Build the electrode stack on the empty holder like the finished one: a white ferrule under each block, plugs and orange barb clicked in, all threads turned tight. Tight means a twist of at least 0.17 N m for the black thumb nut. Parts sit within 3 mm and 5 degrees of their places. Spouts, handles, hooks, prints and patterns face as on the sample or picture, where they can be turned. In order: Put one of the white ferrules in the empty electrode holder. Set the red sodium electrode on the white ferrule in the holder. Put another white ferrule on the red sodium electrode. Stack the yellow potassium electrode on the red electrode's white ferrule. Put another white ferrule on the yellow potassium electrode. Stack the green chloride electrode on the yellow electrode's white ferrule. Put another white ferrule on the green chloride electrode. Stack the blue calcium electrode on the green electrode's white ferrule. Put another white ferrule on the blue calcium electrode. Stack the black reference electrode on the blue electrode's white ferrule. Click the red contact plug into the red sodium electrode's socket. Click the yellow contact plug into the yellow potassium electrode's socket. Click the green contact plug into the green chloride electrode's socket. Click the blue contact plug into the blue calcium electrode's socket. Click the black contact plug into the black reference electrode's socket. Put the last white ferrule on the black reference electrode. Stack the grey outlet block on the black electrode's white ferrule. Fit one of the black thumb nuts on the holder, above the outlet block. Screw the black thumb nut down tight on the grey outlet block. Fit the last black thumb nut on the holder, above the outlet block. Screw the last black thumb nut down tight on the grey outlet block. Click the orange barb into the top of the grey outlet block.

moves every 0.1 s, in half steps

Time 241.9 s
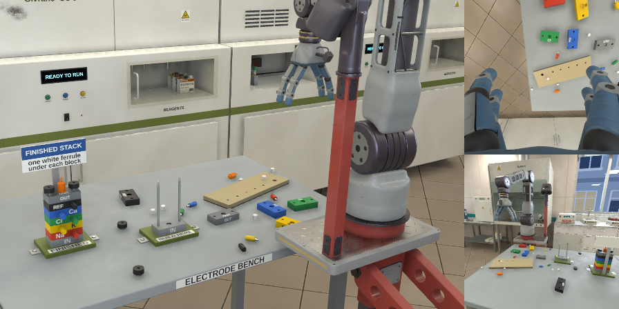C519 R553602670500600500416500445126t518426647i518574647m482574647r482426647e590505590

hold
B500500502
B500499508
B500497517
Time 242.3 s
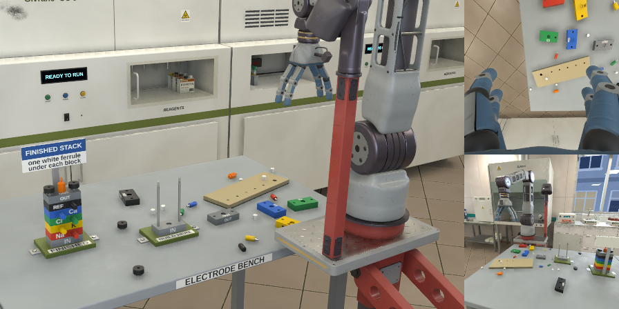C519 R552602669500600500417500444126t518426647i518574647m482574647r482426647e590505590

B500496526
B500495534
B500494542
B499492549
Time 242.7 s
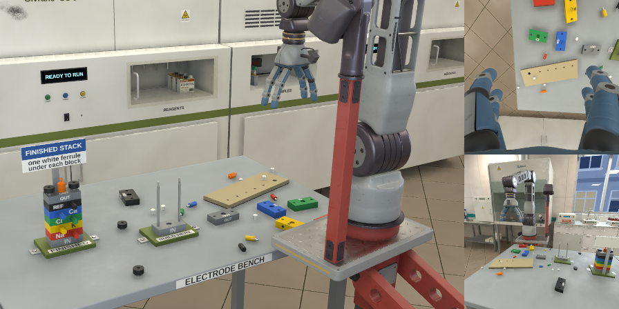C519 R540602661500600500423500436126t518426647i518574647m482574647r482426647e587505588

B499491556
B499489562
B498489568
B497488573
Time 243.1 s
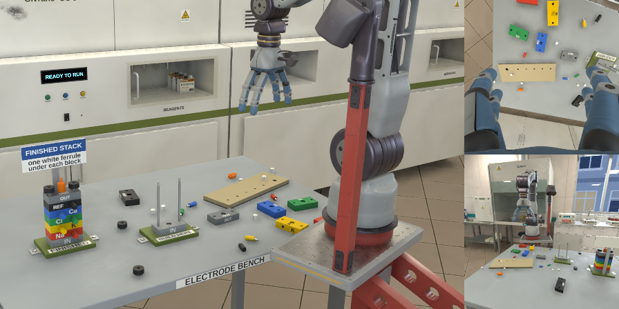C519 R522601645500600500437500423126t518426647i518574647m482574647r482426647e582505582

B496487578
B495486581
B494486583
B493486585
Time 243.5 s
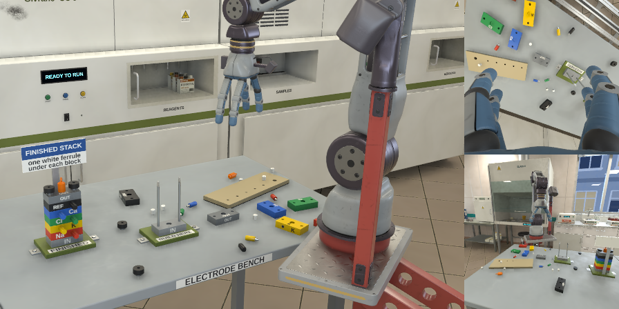C519 R506602619500600500457500410126t518426647i518574647m482574647r482426647e579505572

B493487586
B492487585
B491488584
B490489582
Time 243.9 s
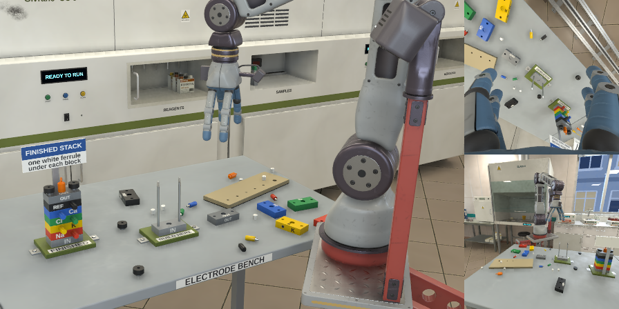C519 R497602588500600500481500402126t518426647i518574647m482574647r482426647e579505561

B490490580
B490491576
B491492572
B491493566
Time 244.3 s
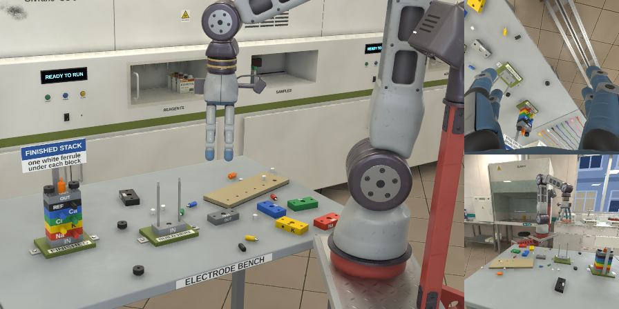C519 R496601561500600500500500400126t518426647i518574647m482574647r482426647e582505549

B491495560
B492496554
B494496547
B495497539
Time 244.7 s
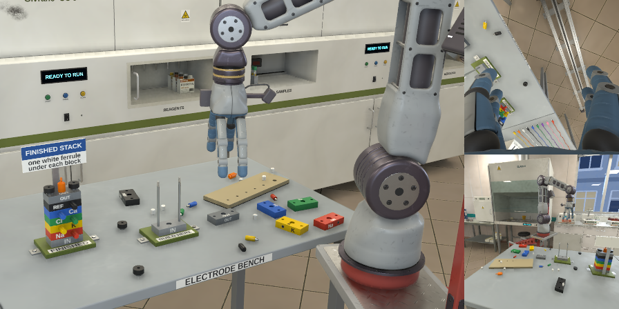C519 R499602537500600500518500402126t518426647i518574647m482574647r482426647e586505541

B496498531
B497499523
B498500515
hold
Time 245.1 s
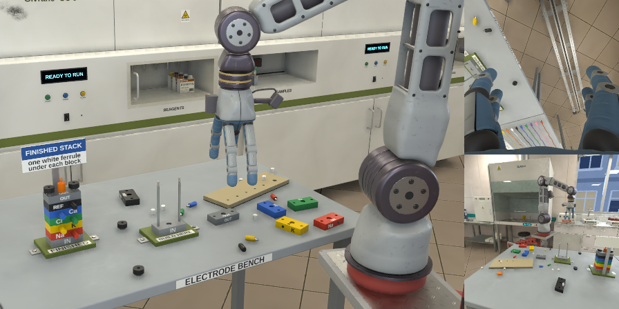C519 R502602528500600500524500403126t518426647i518574647m482574647r482426647e589505537

hold
hold
R495506512t500503500i500497500m500497500r500503500 B500500501
R488512527t500507500i500493500m500493500r500507500
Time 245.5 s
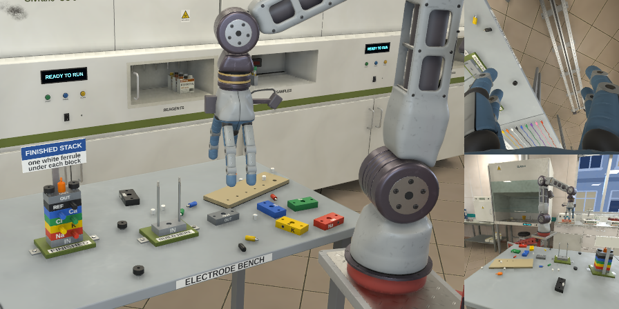C519 R501602530500600500524500403126t518428647i518572647m482572647r482428647e588505537

R481522551t500510500i500491500m500491500r500509500
R476532575500500498500t500510500i500490500m500490500r500510500
R472544603502500494500t500509500i500490500m500490500r500510500
R475550623502500492500t500506500i500489500m500489500r500511500
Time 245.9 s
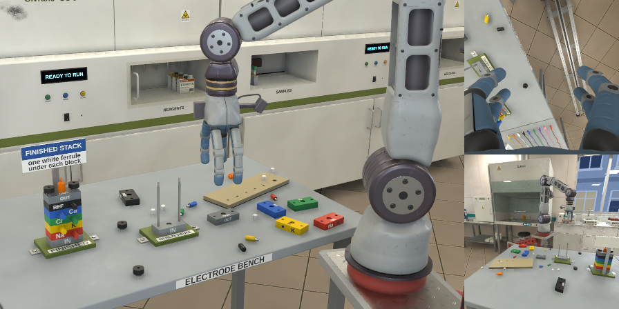C519 R496610547503600500524499403102t518441647i518559647m482559647r482441647e579505536

R484552633503500490500t500505500i500489500m500489500r500511500
R494552638505500488500t500505500i500489500m500489500r500511500
R504550638507500486500t500507500i500489500m500489500r500511500
R514550637507500484500t500507500i500489500m500489500r500511500
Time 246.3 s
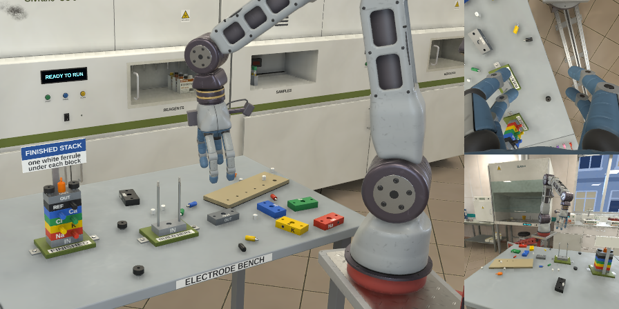C519 R495620575512599502524499403081t518448647i518545647m482545647r482455647e563507543

R526550634507500482500t500508500i500489500m500489500r500511500
R536550632507500480500t500508500i500489500m500489500r500511500
R546548629507500476500t500509500i500489500m500489500r500511500
R555546625508500474500t500509500i500495500m500495500r500505500
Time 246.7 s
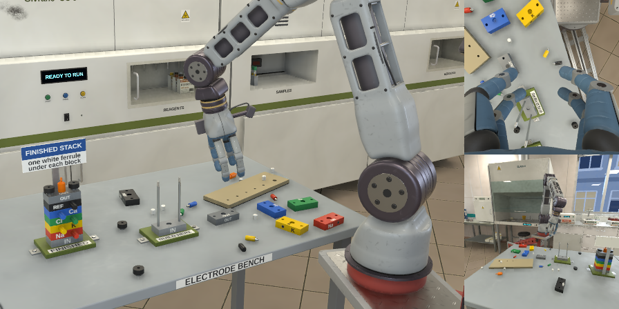C519 R503630603527596505523499403058t518459647i518532647m482532647r482468647e550512556

R561546622508500472500t500509500i500495500m500495500r500505500
R567544614508500472500t500510500
R566540596508500474500t500505500
R560532576507500478500i500498499m500498499r500502499
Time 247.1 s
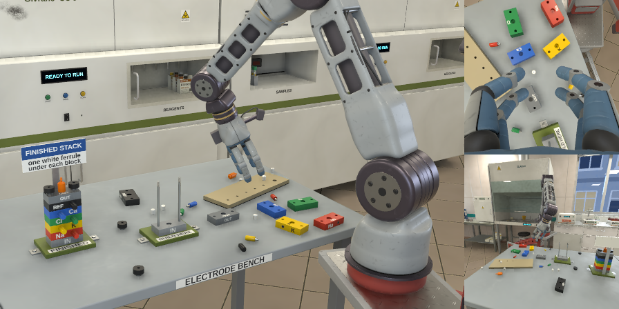C519 R517639625544590509523498403045t518469647i518529647m482529647r482471647e542519571

R543522553507500484500t500503500i500499500m500499500r500501500
R526512532505498488500
R513504515
hold
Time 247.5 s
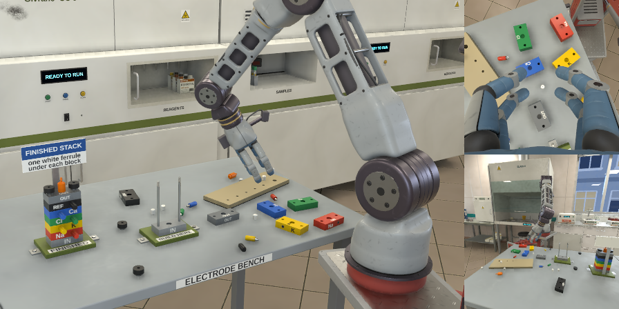C519 R522641631550586511523499403041t518471647i518529647m482529647r482471647e540523576

R500500500502500500500
hold
hold
Rt500503500i500497500m500497500r500503500
R498502498500504496500t500502499i500498499m500498499r500502499
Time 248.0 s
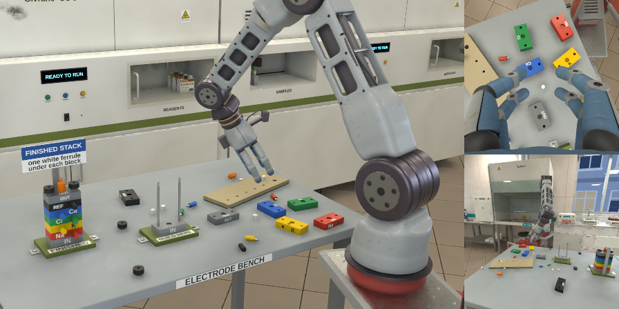C519 R522641631549586512523500403040t518472647i518528647m482528647r482472647e540523576

R496520498497516484500t500512496i500483495m500483495r500517495
R494544498496530470500t500502500i500498500m500498500r500502500
R494562500497542454500t500505499i500493498m500493498r500507498
R494568500499546444500t500497502i500505502m500505502r500495502
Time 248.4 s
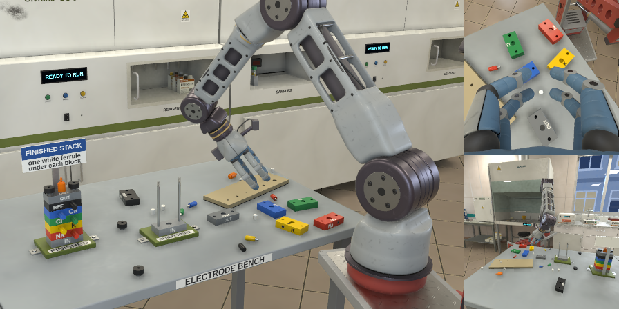C519 R522648630567574499503496400026t518478646i518520645m482520645r482480645e528535586

R496568500501540444500
R498560498503530454500
R498544498502518472500t500499500
R500532500
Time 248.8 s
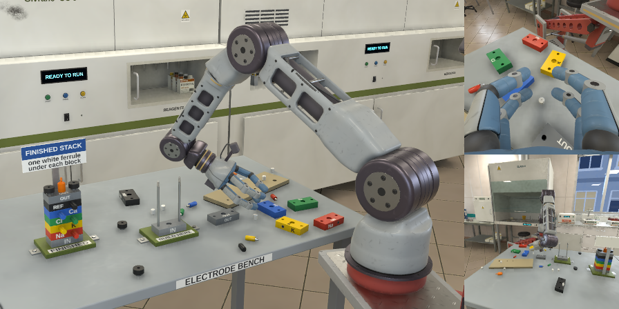C519 R521660630585549482479500402031t518477647i518523647m482523647r482477647e514559598

R502516500
R500506500500500500500
hold
hold
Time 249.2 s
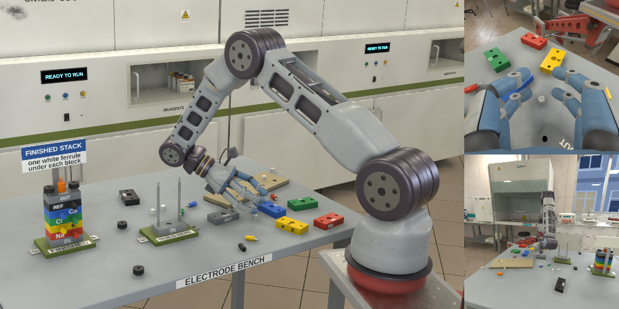C519 R521662630585549481479500402031t518476647i518523647m482523647r482477647e513561599

R500512502t500502500i500498500m500498500r500502500
R500524504t500505500i500495500m500495500r500505500
R500526502
R500520500t500505500i500495500m500495500r500505500
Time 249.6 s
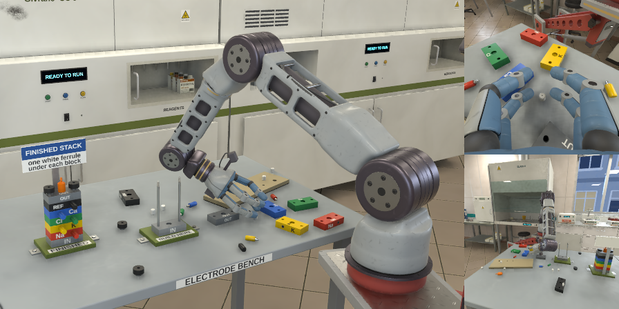C519 R521665630585549481479500402023t518481647i518520647m482520647r482480647e512563600

R500516500t500505500i500495500m500495500r500505500
R500512500t500505500i500495500m500495500r500505500
Rt500505500i500495500m500495500r500505500
Rt500505500i500495500m500495500r500505500
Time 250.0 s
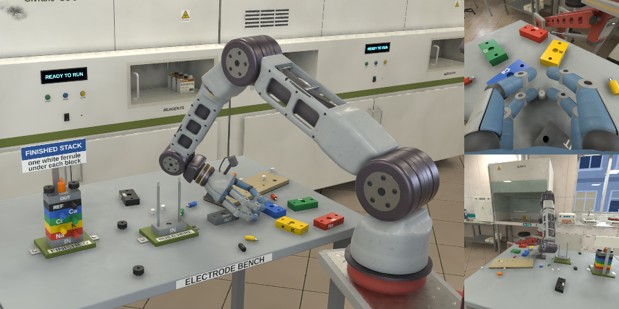C519 R521668630585549482479500402012t518487647i518514647m482514647r482486647e511565601

Rt500505500i500495500m500495500r500505500
Rt500505500i500495500m500499500r500501500
Rt500505500i500495500
Rt500505500i500495500
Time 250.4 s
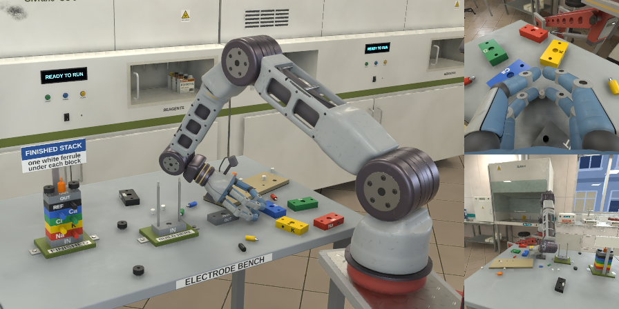C519 R521668630585549482479500402000t518493647i518509647m482513647r482487647e512565601

Rt500501499i500497498m500495498r500505498
Rt500504497i500493496m500489496r500511496
R500492500t500502498i500496497m500493497r500507497
R496482498498502500500m500494498r500506498
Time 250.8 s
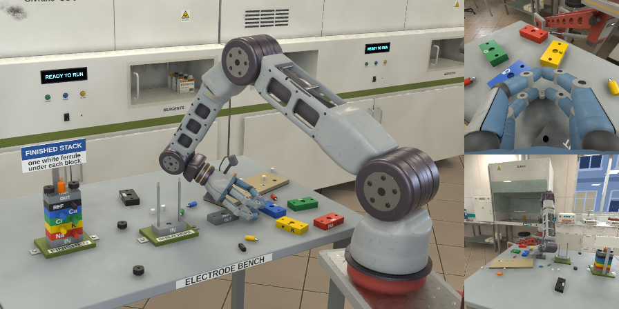C519 R521666630585549481479500402000t518494646i518507646m482512647r482488647e512565600

R480464493500514506500i500497499r500506498
R467448488501530512500
R455438483503554518500
R449440479503572522500
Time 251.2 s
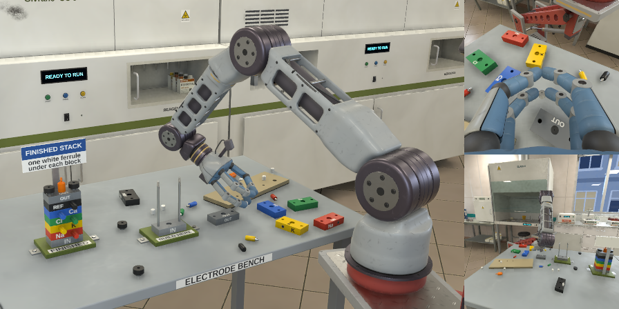C519 R513656626572557460453498412000t518494646i518507646m482512647r482488647e516559601

R447438479503584522500
R447440477501590520500
R445442477499592516500
R443442475497594512500
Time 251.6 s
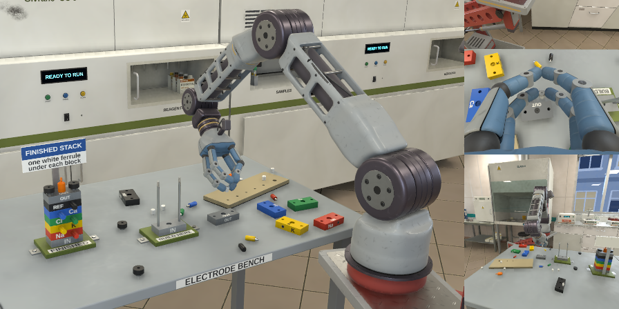C519 R501644620527565429411490457000t518494646i518507646m482512647r482488647e528550604

R443444475494598508500
R444446473492600504500
R442450470486600501500
R440452466482602501500
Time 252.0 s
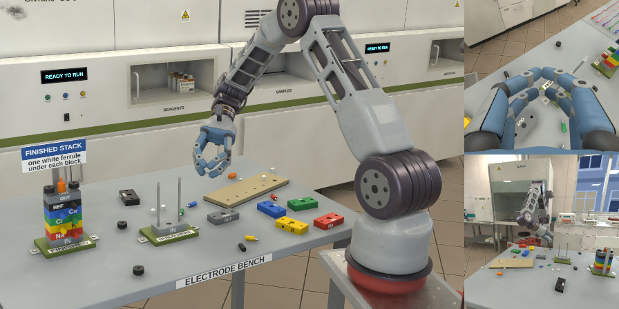C519 R487633614472559425404487526000t518494646i518507646m482512647r482488647e541538600

R436458466478604499500
R434466462476600499500
R430488462476580499500
R432510464482558499500
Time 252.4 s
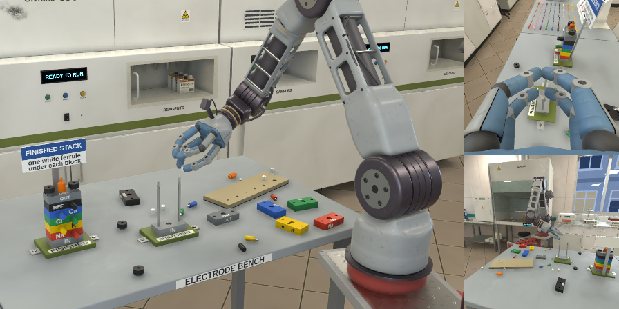C519 R471628606431550447438497578000t518494646i518507646m482512647r482488647e548526589

R448536473490532499500
R471550482496512500500
R486552493
R494538496
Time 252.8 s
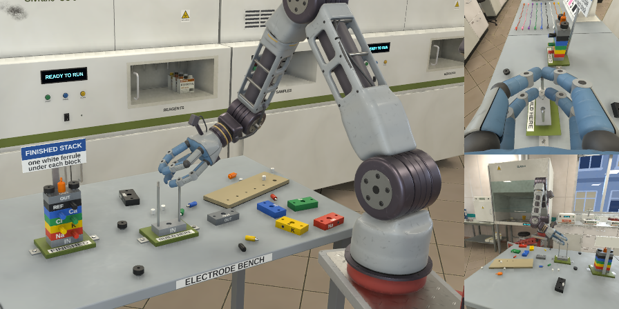C519 R465637604426548452446500584000t518494646i518507646m482512647r482488647e543529590

hold
R500506500
hold
hold
hold
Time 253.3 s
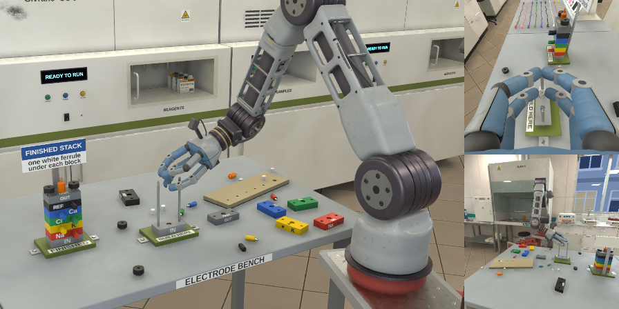C519 R465638604426548453446500584000t518494646i518507646m482512647r482488647e542530591

R498516498
R498534498
R498552500
R500560500
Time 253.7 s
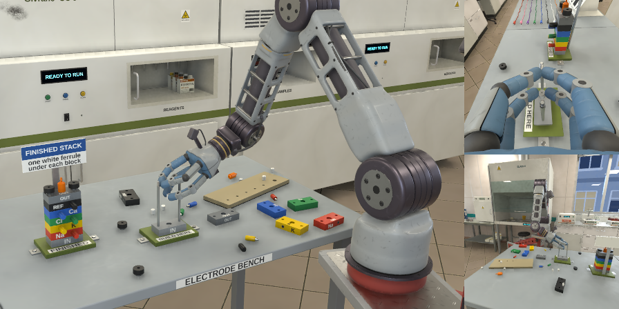C519 R465646603426548452446500584000t518494646i518507646m482512647r482488647e539534594

R500564500
R500558500
R500548500
R500538500
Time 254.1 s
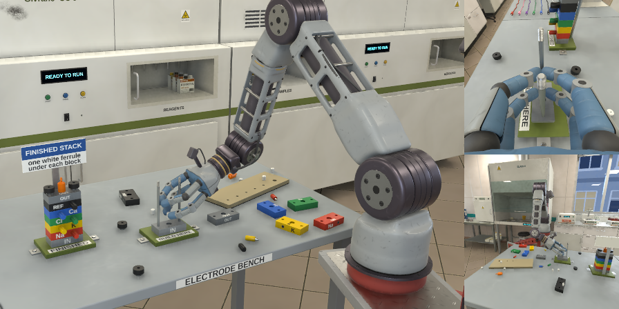C519 R465657603426548452446500584000t518494646i518507646m482512647r482488647e535542600

R500526500
R500520500
hold
hold
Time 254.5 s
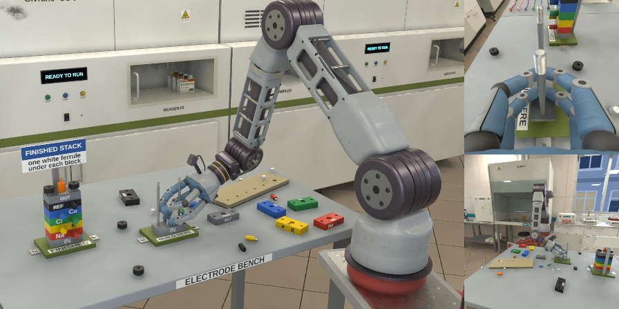C519 R465661603426548452446500584000t518494646i518507646m482512647r482488647e533545602

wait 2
Rt500497501i500502500m500499499r500501499
R500500502t500475505i500523504m500519503r500481503
R500500502500502500500t500453503i500547503m500542502r500458502
R500498500t500450498i500551499m500548499r500453499
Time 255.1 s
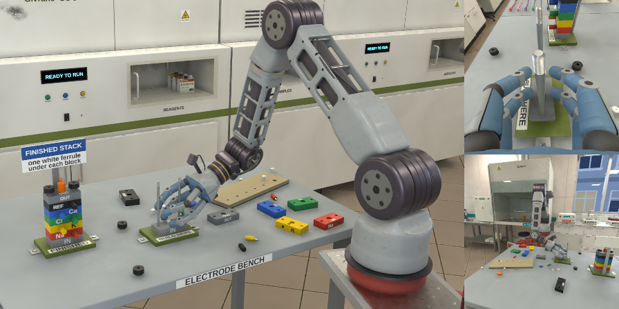C519 R465660604426548453446500584024t518479650i518519649m482521649r482479649e533545602

R500488500t500468496m500534497r500466497
R502474500
R510450501
R520428503i500502500
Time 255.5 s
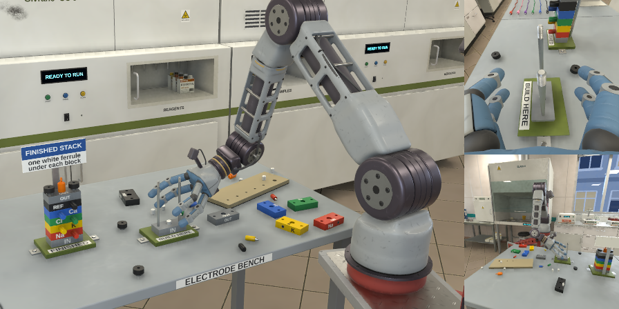C519 R466655604426548453446500584109t518438647i518562646m482562647r482438647e536540600

R542416506504498498500
R566416510510492497500
R593432512526480494500
R611456515543468491500
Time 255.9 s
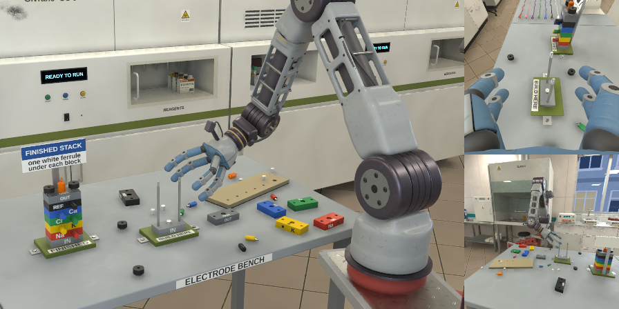C519 R479639606430554454441493581110t518437647i518563647m482563647r482437647e549526590

R623480515555458487500
R627496516559452485500
R627510516559448485500
R627520516557444485500
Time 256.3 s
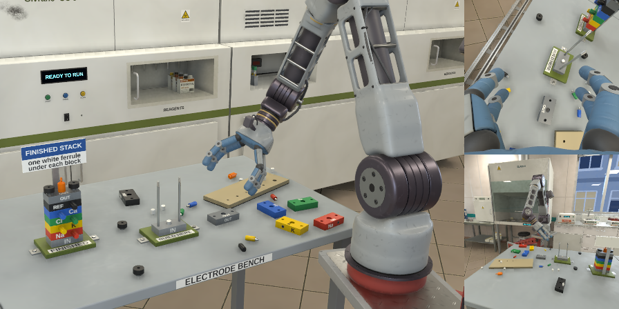C519 R506638609449577461418471550110t518437647i518563647m482563647r482437647e562517580

R627530516553442485500
R627534516551440483500
R625540515549438483500
R623542513547436483500
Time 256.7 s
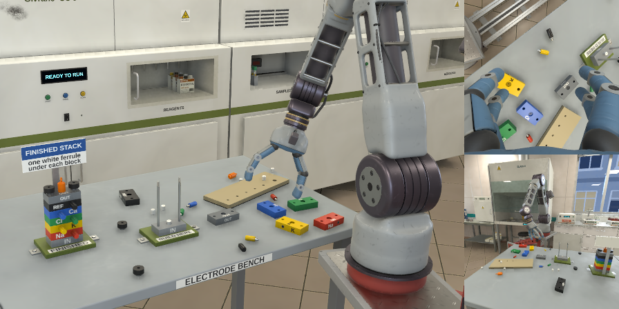C519 R533645613471593476405470500110t518437647i518563647m482563647r482437647e569513573

R623546513543434481500
R623548513541434480500
R621550515537434480500
R615552513533440482500
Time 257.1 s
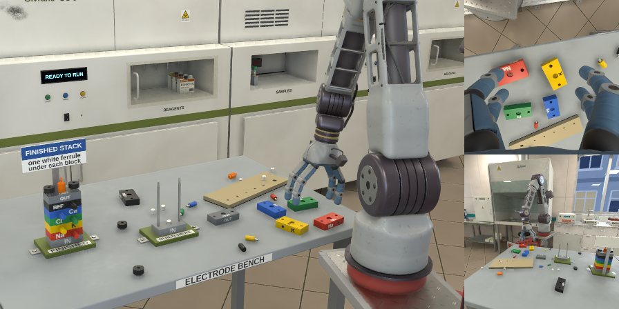C519 R559655617489599496414488450110t518437647i518563647m482563647r482437647e575512572

R593552512523458487500
R568546508512478493500
R538534504
R518522501
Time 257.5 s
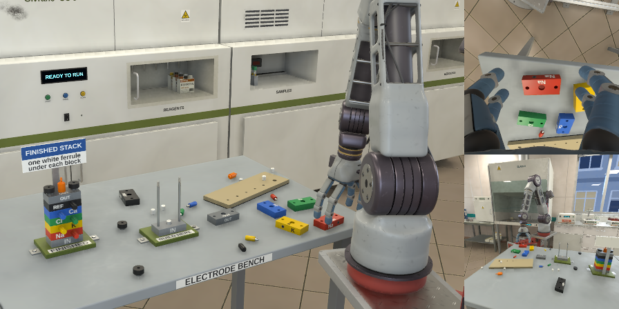C519 R573663619494600505425499434110t518437647i518563647m482563647r482437647e579514579

R504512500500500498500
hold
hold
hold
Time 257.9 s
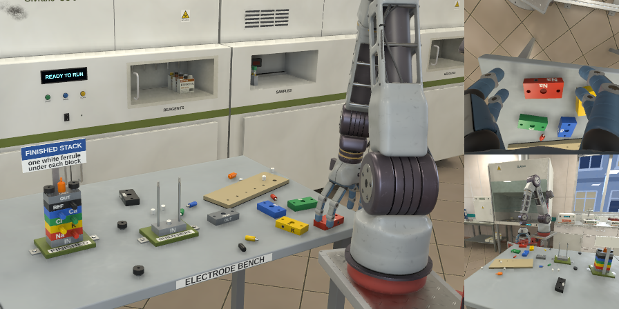C519 R574665619494600505425499434110t518437647i518563647m482563647r482437647e579515581

R498514498500500498500t500505500i500497500m500497500r500502500
R496528496t500508500i500493500m500494500r500506500
R496532496t500510500i500491500m500491500r500509500
R500524498t500509500i500489500m500490500r500511500
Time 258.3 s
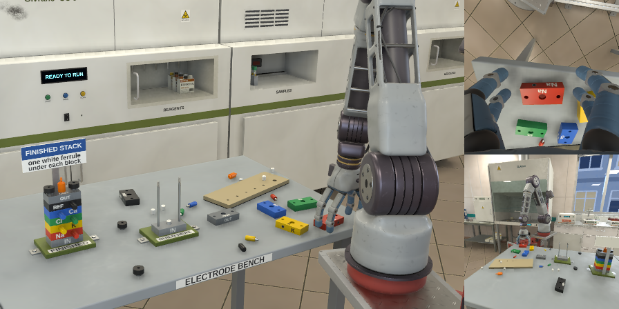C519 R573669618495600505425500434096t518445647i518557647m482557647r482442647e578518586

R500518500i500489500m500489500r500511500
R500512500t500504500i500489500m500489500r500511500
Rt500504500i500495500m500496500r500504500
Rt500506500i500495500m500496500r500504500
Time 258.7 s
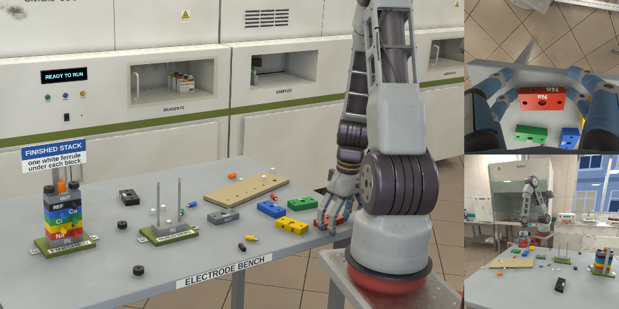C519 R574672618495600505425500433078t518451647i518545647m482546647r482454647e578519589

Rt500498500m500497500r500503500
Rt500506500i500484498m500484498r500516498
Rt500514499i500473495m500472495r500528495
Rt500522497i500467491m500463491r500537491
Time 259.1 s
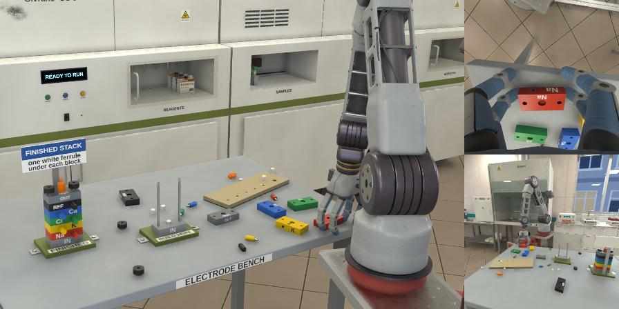C519 R574672618495600505425500433056t518458647i518530645m482543646r482457646e578519589

Rt500501500i500512502m500499500r500502500
Rt500491501
Rm500498500
Rt500497500i500507500m500494500r500506500
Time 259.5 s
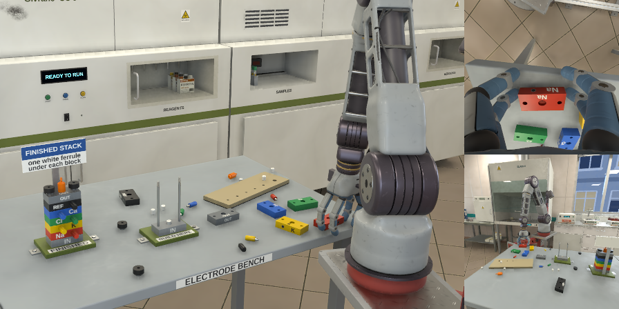C519 R574672618495600505425500434063t518460646i518539647m482545646r482456646e578519589

R498496500t500499500i500501499m500493500
R494488500m500492500r500507500
R476474497t500500501m500492500r500508500
R452462491500502500500t500501500i500501500m500491500r500509500
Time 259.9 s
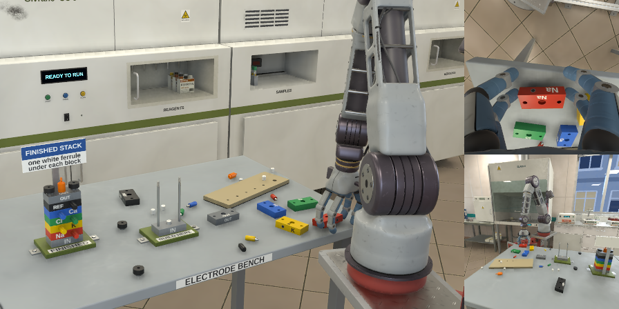C519 R571669618495600505425500434065t518459647i518539646m482544647r482456647e577518585

R421454485m500491500
R395450480500504500500m500490500r500510500
R379446477500506500500m500489500r500511500
R373446474500506502500r500512499
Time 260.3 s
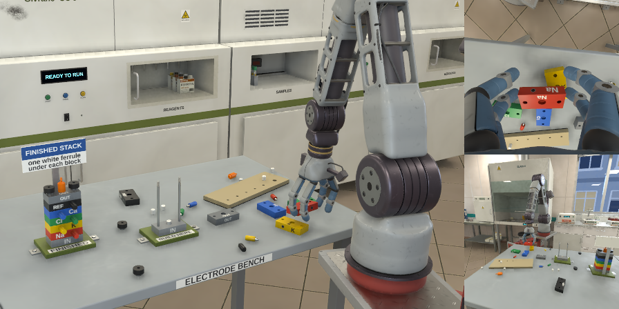C519 R552659614496600506423501436064t518460646i518540646m482544647r482456647e568512572

R373448474500506502500m500488499
R373448474500506502500m500487499r500513499
R373446474498506502500m500486499r500513499
R373446474498506502500m500486498r500514498
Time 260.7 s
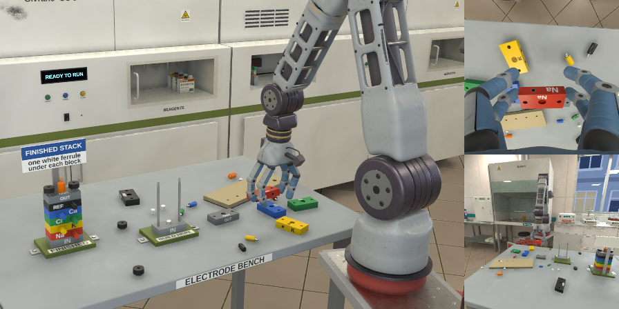C519 R526648608497600506421501439064t518460646i518540646m482544647r482456647e562510561

R371448474m500485498r500515498
R373448472500506502500m500484498
R373448474498506502500r500516498
R373448474498506502500m500483498r500517498
